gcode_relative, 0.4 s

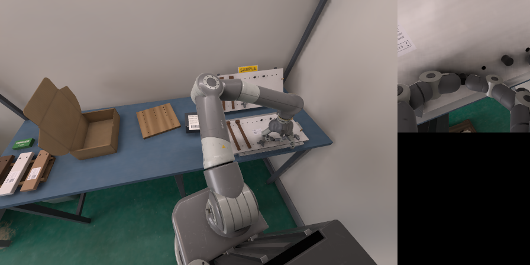R 295 -472 23, -7 -11 -99, -59 -80 13, 5, tips 0 -16 157, 30 96 175, 0 12 159, -30 95 176. Base. Head -23 53. Camera 9 128 747, 56 -24 -79, -39 -92 0

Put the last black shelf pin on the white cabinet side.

G91 G1 X0.3 Y-0.3 Z3.9 A0.0 B0.0 C0.0 S11.6
M100 (thumb) 0.0 -11.7 5.1
M100 (index) 0.0 0.9 0.5
M100 (middle) 0.0 16.1 6.6
